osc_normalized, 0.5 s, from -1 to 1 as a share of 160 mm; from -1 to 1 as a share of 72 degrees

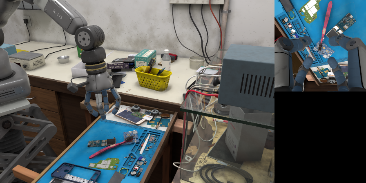R 245 -439 793, 0 -18 -98, 62 77 -14, 44, tips 0 -29 124, 28 0 123, 0 29 123, -28 0 123. Camera -57 -1016 1168, 54 72 -43, 79 -61 -3

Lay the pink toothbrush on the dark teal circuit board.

[-0.077, -0.056, -0.324, 0.115, -0.021, -0.131, 0.30, 0.000, 0.000, 0.000, 0.000, 0.000, 0.000, 0.000, 0.000, 0.000, 0.000, 0.000, 0.000]
